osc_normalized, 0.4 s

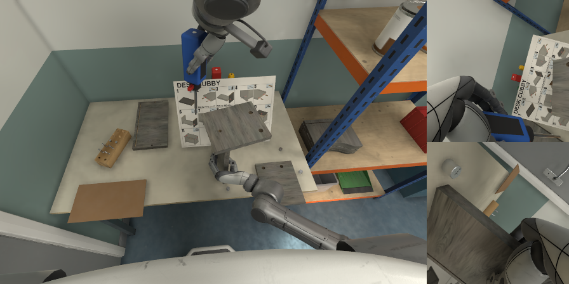R 502 -63 928, 97 23 1, -22 97 -8, 11, tips 16 34 134, 25 61 135, 7 61 135, -11 60 131. L 524 -8 1319, 15 48 -87, -92 39 5, 35, tips 14 -21 134, 29 -70 135, 9 -74 135, -11 -73 131. Base. Head -5 56. Camera 126 -8 1585, 56 -5 -83, -9 -100 0

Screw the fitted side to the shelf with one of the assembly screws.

[0.000, -0.003, 0.000, 0.000, 0.000, 0.000, 0.99, 0.000, 0.000, 0.000, 0.000, 0.000, 0.000, 0.000, 0.000, 0.000, 0.000, 0.000, 0.000, -0.154, -0.467, -0.081, 0.032, -0.040, -0.121, 0.61, 0.000, 0.000, 0.000, 0.001, 0.009, -0.013, 0.000, 0.000, 0.000, 0.000, 0.000, 0.000, 0.000, 0.000, 0.000, 0.000, 0.000]
